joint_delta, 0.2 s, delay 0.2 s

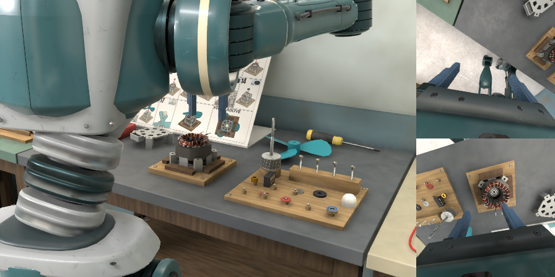R joints 97 42 -99 118 -88 84 95, 388 -140 144, 0 0 -100, 33 94 0, 69. L joints 107 58 -87 132 -72 97 -105, 320 200 244, 0 0 -100, 0 -100 0, 110. Torso joints 384. Base. Camera -644 -339 435, 93 18 -32, 19 -98 1

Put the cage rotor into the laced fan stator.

R552681509541543555359453 L499500499501498499500500 T501
